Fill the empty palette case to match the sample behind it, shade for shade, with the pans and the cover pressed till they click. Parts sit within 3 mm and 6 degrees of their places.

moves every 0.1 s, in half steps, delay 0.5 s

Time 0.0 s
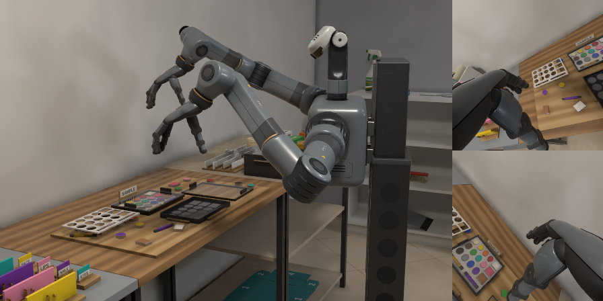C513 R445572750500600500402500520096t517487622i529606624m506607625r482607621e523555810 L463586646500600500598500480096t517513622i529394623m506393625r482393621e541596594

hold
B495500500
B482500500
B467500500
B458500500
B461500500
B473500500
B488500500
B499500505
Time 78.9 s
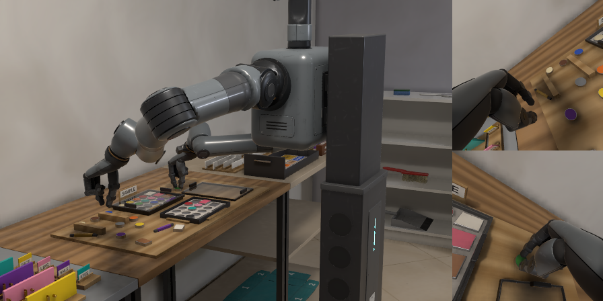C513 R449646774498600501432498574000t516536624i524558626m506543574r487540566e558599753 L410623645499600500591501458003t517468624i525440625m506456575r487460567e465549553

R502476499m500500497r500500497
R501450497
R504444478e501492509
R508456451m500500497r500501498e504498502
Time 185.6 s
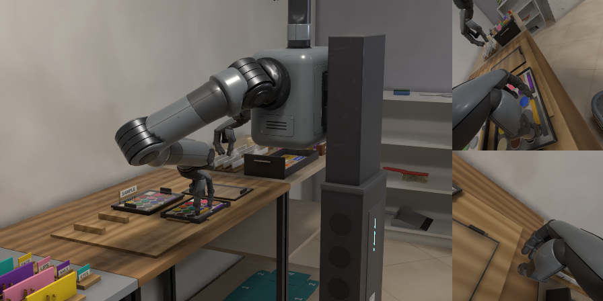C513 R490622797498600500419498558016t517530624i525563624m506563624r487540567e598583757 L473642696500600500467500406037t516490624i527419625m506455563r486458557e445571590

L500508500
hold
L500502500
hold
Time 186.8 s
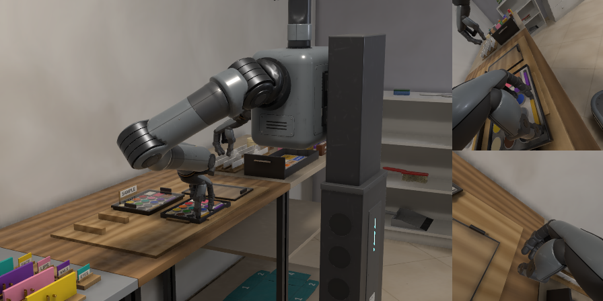C513 R489623796499600500418500558016t517530624i525563624m506563624r487540567e597583758 L473646695500600500467500406037t516490624i527419625m506455563r486458557e446573590

R432526459489492483500 L499480498
R444520467492492488500 L494454494r500500501
R463516477496496493500 L487430487
R485508488 L471424474
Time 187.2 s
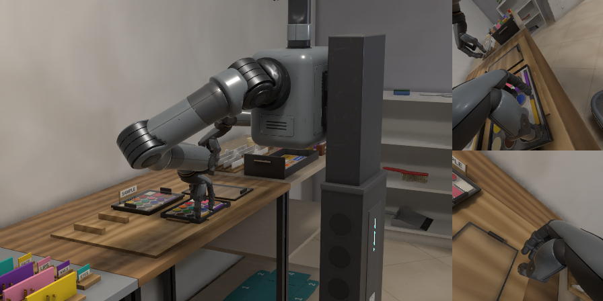C513 R476632788513599493416514552016t517530624i525563624m506563624r487540567e580587762 L473646696500600500467500406044t517494624i527413625m506456572r487459563e446573590

L452428460
L437446449
L428464440
L426478439497498499500
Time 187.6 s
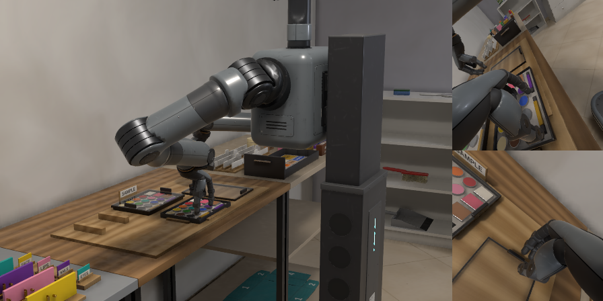C513 R462638779525596487415528544016t517530624i525563624m506563624r487540567e561589762 L473640695500600500467501405046t517497624i527411625m506456575r487460566e444570589

L430488446497492499500
L445494457500480500500
L462500468500470500500
R500500500 L468500473500466500500
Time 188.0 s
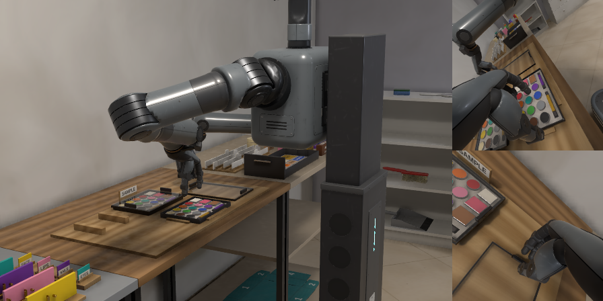C513 R460639778526596486415530544016t517530624i525563624m506563624r487540567e559590762 L463625687500600501468501405046t517496624i527411625m506456575r487460567e443553580

L466500475500464500500
L466500475500464500500
L466502475500464500500
L468502473500464500500
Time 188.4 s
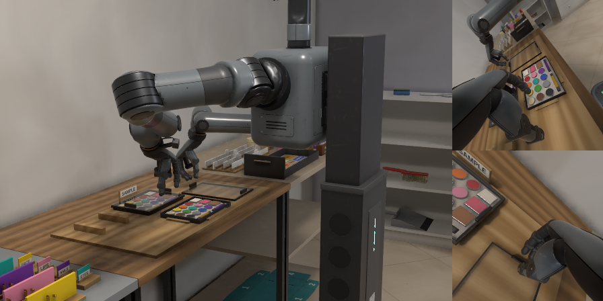C513 R460639778526596486415529544016t517530624i525563624m506563624r487540567e559590762 L448622675500600501475501403046t517496624i527411625m506456575r487460567e448542570

L468500473500464500500
L468500473500464500500
L466500475500464500500e512488489
L466500475500464500500e512494492
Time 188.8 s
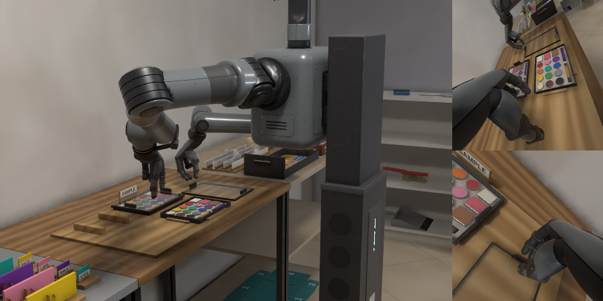C513 R460639778526596486415529544016t517530624i525563624m506563624r487540567e559590762 L440621669500600501502501400046t517496624i527411625m506456575r487460567e453539564

L466500475500464500500e512498489
L468500473500464500500
L468498473501464502500
L468500473498464501500
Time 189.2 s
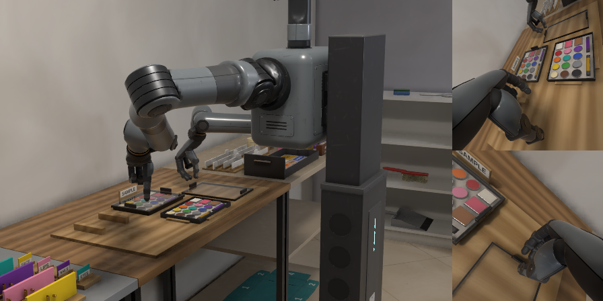C513 R460639778526596486415529544016t517530624i525563624m506563624r487540567e559590762 L433622664500600501529501404046t517496624i527411625m506456575r487460567e457538560

L466502475500464500500
L466500475500464500500
L468500473500466500500
L468500473500466500500
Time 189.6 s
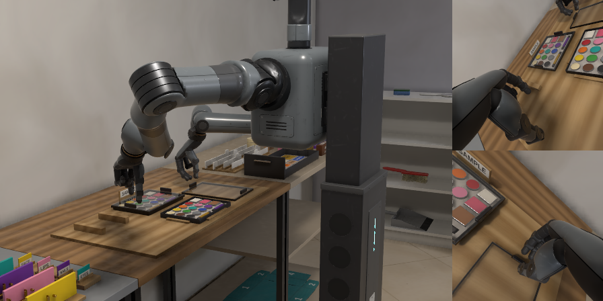C513 R460639778526596486415529544016t517530624i525563624m506563624r487540567e559590762 L426622658500600501553501415046t517496624i527411625m506456575r487460567e459537558

L468500473500466500500
L470504477498472501500
L475508481498480501500
L488506489500488500500
